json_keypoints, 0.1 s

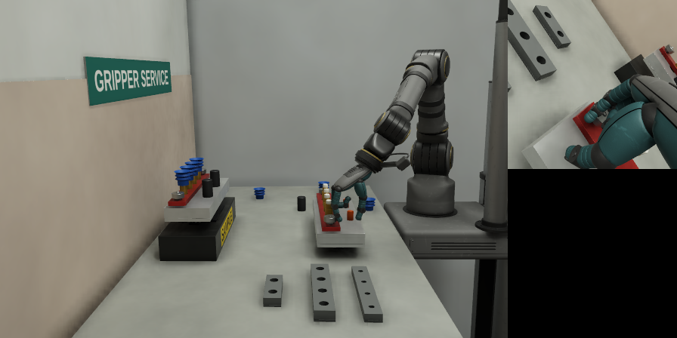R 331 361 94, 0 0 -100, 97 26 0, 20, tips 13 15 104, 14 58 105, 5 37 62. Base. Camera 437 1407 413, 9 -98 -20, -100 -9 -3
{"arm": {"points": [331.2, 360.7, 213.8, 311.7, 355.8, 93.8, 350.5, 366.2, 93.8], "thumb": [12.9, 14.8, 104.3], "index": [14.1, 58.2, 104.9], "middle": [5.3, 36.8, 62.1]}, "base": [0.0, 0.0, 0.000]}

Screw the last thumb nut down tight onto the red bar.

{"arm": {"points": [338.9, 366.9, 213.3, 317.5, 361.6, 93.3, 360.0, 372.9, 93.3], "thumb": [12.1, 15.0, 104.3], "index": [13.1, 66.2, 105.9], "middle": [5.2, 37.0, 61.8]}, "base": [0.2, -0.2, 0.000]}
